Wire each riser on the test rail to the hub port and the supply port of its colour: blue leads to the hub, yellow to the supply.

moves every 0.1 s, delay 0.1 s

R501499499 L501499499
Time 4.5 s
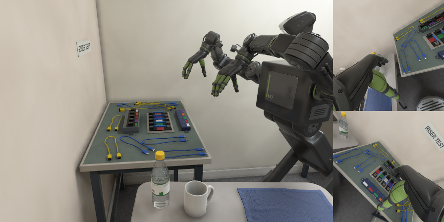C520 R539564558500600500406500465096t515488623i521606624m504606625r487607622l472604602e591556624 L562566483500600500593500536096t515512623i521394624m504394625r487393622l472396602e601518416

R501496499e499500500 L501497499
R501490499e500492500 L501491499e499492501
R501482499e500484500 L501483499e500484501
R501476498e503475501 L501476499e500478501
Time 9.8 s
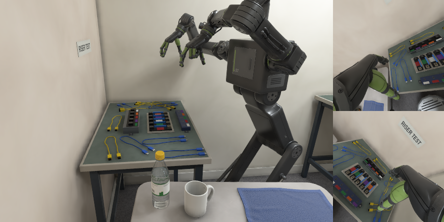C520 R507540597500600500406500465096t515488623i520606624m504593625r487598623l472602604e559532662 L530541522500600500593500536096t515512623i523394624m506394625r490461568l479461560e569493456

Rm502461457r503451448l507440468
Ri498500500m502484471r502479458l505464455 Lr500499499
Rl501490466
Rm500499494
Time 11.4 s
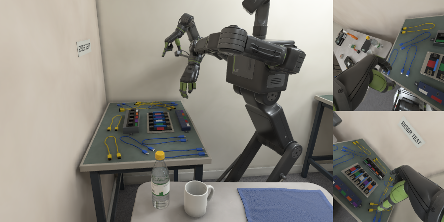C520 R507540597500600500406500465072t515488623i515606624m506544574r490540567l479539560e559532662 L523583514508598517540482590034t515478625i524430625m506428625r490460567l479461560e556518460

L496550493495476500500t500496499i500503499m500503499r500500499
L496550494494477501500t501483496i499509498m500508497r500500497l500500498e489540520
L497550495493478501500t500494499i499503500m500503499r500500499l500500499e493554517
L498546496493481502500t501489497i499504499m500506499r500499498l500499498e497558516
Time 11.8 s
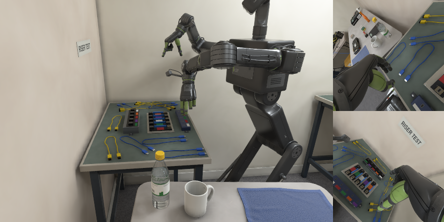C520 R507540597500600500406500465072t515488623i515606624m506544574r490540567l479539560e559533662 L521605511504599510507489599017t516468623i523437624m506435624r490460565l479461559e552535467

L499539497493484503500t499508502i501495501m501496502r500500501l500500501e501554517
L500530499495489502500i501495501e504541513
L501521499497494501500e505530509
L501512499r500500501e504520505
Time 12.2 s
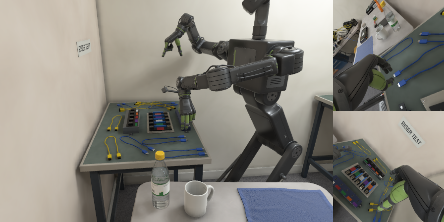C520 R507540597500600500406500465072t515488623i515606624m506544574r490540567l479539560e559533662 L520621510500600502486498599025t515473624i524433625m507432625r490460566l479461559e553554472

L501505500500499501500e503512502
L501501499e501506501
Le500503502
hold
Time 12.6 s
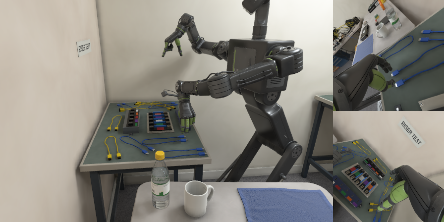C520 R507540597500600500406500465072t515488623i515606624m506544574r490540567l479539560e559532663 L520624509500600501484499599027t515474624i524432625m507432625r490460566l479461559e554557472

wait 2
L501499500
hold
L502498500
hold
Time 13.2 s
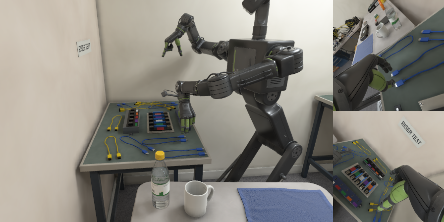C520 R507540597500600500406500465072t515488623i515606624m506544574r490540567l479539560e559532662 L520624510499600501485499599028t515474624i524432625m507432625r490460566l479461559e554557472

hold
L501501497
L502511490498501501500
L502522485496501502500e507519497
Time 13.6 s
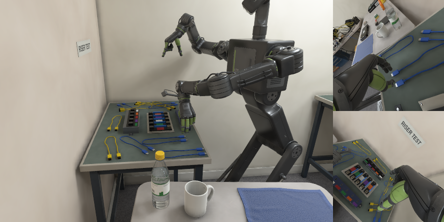C520 R507540597500600500406500465072t515488623i515606624m506544574r490540567l479539560e559532662 L520624509499600501485499599028t515474624i524432625m507432625r490460566l479461559e555558472

L502523488e508522499
L502519495e507519502
L501511499e505513504
L502507500e504510503
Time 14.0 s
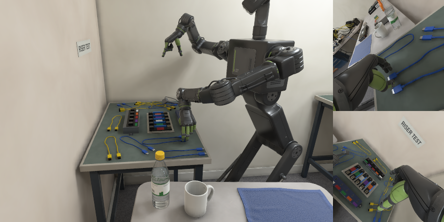C520 R507540597500600500406500465072t515488623i515606624m506544574r490540567l479539560e559532662 L520634505498600498486502599028t515474624i524432625m507432625r490460566l479461559e558566472

Le502505502
L501500499
hold
Lt501495500i500505500m500505500
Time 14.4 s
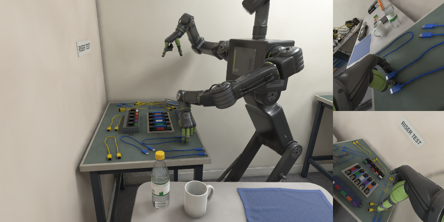C520 R507540597500600500406500465072t515488623i515606624m506544574r490540567l479539560e559533662 L520635505498600498486502599028t514474624i524432625m507432625r490460566l479461559e559568472

hold
Lt500495500i500506500m500506500
Lt500496500i500506500m500506500
Lt500496500i500506500m500506500
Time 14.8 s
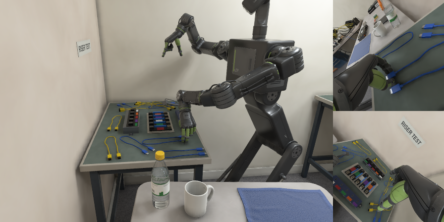C520 R507540597500600500406500465072t515488623i515606624m506544574r490540567l479539560e559533662 L520635505498600498486502599016t515470624i524439626m507439626r490460566l479461559e559567472

Lt500500499i500506500m500506500
Lt500496499i499502499m499502499
Lt501490497i499503498m499503498r500499498l500499498
Lt502484496i499504498m499504497r500500497l501500497
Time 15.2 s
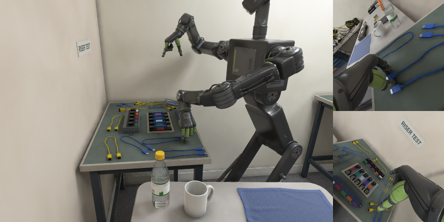C520 R507540597500600500406500465072t515488623i515606624m506544574r490540567l479539560e559533662 L520635505498600498486502599014t515470624i524441625m506441626r490460566l478461559e559567472

Li499505498r500500497l501499497
Li499506498m500506497r500500497l501499497
Lt501487496r500500497
Li499507498r500500497l500500498
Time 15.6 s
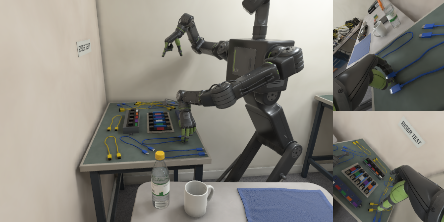C520 R507540597500600500406500465072t515488623i515606624m506544574r490540567l479539560e559533662 L520635505498600498486502599013t515468624i524441625m506441625r490460562l479460555e559568472

hold
Lr500500497l500500498
R499499500t500505501i500495501 L501498500
R493503505498498499500t500512502i500489502e486527492 L501491499
R486509507496495497500t500514501i500486501e481541489 L501482499500501501500r500499498l500499498
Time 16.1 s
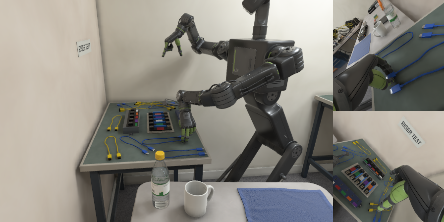C520 R506540597500600500406500465067t515491624i515602625m506544574r490540567l479539560e556537661 L520635505498600498486502599012t515468624i524441626m507441625r490460558l479460553e558567471

R483524495494494496500t500512500i500487500e486540489 L500475499499504502500
R486535478494493496500t500510500i500489500e491532490 L501469500499509503500e493478491
R490540467494492496500t500512500i500488500 L502462500498516505500r499498499l500499500e490462488
R493539463494492496500t500512500i500488500 L502456499497522508500e489446486
